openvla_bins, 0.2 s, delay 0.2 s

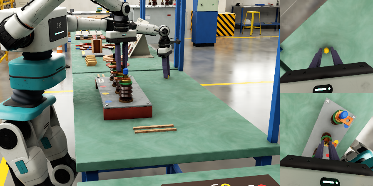R -81 -111 1635, 0 96 29, -87 14 -48, 19. L 158 -106 2158, 9 96 25, -33 26 -91, 37. Base. Camera 532, 0 -96 -28

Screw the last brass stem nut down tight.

128 128 128 128 128 128 68 128 128 128 128 128 128 1 128 128 128
